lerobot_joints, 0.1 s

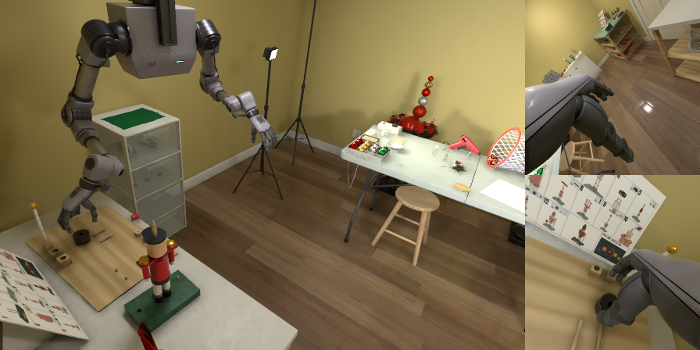R joints -28 17 102 -22 -76 106, 240 -465 117, 7 1 -100, -1 -100 -1, 68, tips 15 5 124, 24 89 125, 5 89 125, -11 40 66, -27 38 59. L joints -38 23 132 1 -52 15, 306 344 239, 10 12 -99, -99 6 -9, 96, tips 15 12 123, 26 -105 124, 5 -106 125, -16 -106 122, -40 -102 103. Torso joints 774. Base. Camera 1290 -635 898, -60 61 -51, 68 73 7
{"right_j1.pos": -28.5, "right_j2.pos": 17.1, "right_j3.pos": 102.0, "right_j4.pos": -22.1, "right_j5.pos": -75.5, "right_j6.pos": 106.1, "right_grip.pos": 71, "right_thumb_x.pos": 14.7, "right_thumb_y.pos": 5.4, "right_thumb_z.pos": 124.0, "right_index_x.pos": 24.3, "right_index_y.pos": 88.7, "right_index_z.pos": 125.2, "right_middle_x.pos": 5.0, "right_middle_y.pos": 88.6, "right_middle_z.pos": 125.3, "right_ring_x.pos": -11.3, "right_ring_y.pos": 39.9, "right_ring_z.pos": 65.6, "right_little_x.pos": -27.1, "right_little_y.pos": 37.9, "right_little_z.pos": 59.1, "left_j1.pos": -38.1, "left_j2.pos": 22.5, "left_j3.pos": 131.8, "left_j4.pos": 0.5, "left_j5.pos": -51.7, "left_j6.pos": 15.3, "left_grip.pos": 100, "left_thumb_x.pos": 15.0, "left_thumb_y.pos": 12.0, "left_thumb_z.pos": 123.1, "left_index_x.pos": 25.9, "left_index_y.pos": -105.4, "left_index_z.pos": 124.4, "left_middle_x.pos": 5.0, "left_middle_y.pos": -106.2, "left_middle_z.pos": 125.3, "left_ring_x.pos": -16.1, "left_ring_y.pos": -106.3, "left_ring_z.pos": 121.7, "left_little_x.pos": -39.7, "left_little_y.pos": -102.0, "left_little_z.pos": 103.2, "t1.pos": 773.9, "forward.pos": 0.0, "left.pos": 0.0, "turn_left.pos": 0.0}

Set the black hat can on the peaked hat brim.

{"right_j1.pos": -31.1, "right_j2.pos": 17.2, "right_j3.pos": 99.8, "right_j4.pos": -22.3, "right_j5.pos": -76.1, "right_j6.pos": 108.3, "right_grip.pos": 71, "right_thumb_x.pos": 14.6, "right_thumb_y.pos": 5.7, "right_thumb_z.pos": 124.0, "right_index_x.pos": 24.4, "right_index_y.pos": 88.5, "right_index_z.pos": 125.2, "right_middle_x.pos": 5.0, "right_middle_y.pos": 88.4, "right_middle_z.pos": 125.2, "right_ring_x.pos": -11.6, "right_ring_y.pos": 40.6, "right_ring_z.pos": 65.2, "right_little_x.pos": -27.3, "right_little_y.pos": 37.9, "right_little_z.pos": 58.7, "left_j1.pos": -38.0, "left_j2.pos": 22.4, "left_j3.pos": 131.8, "left_j4.pos": 0.5, "left_j5.pos": -51.8, "left_j6.pos": 15.2, "left_grip.pos": 100, "left_thumb_x.pos": 15.0, "left_thumb_y.pos": 11.9, "left_thumb_z.pos": 123.1, "left_index_x.pos": 25.9, "left_index_y.pos": -105.4, "left_index_z.pos": 124.4, "left_middle_x.pos": 5.0, "left_middle_y.pos": -106.2, "left_middle_z.pos": 125.3, "left_ring_x.pos": -16.1, "left_ring_y.pos": -106.3, "left_ring_z.pos": 121.7, "left_little_x.pos": -39.7, "left_little_y.pos": -102.0, "left_little_z.pos": 103.2, "t1.pos": 773.9, "forward.pos": 0.2, "left.pos": -0.2, "turn_left.pos": 0.0}
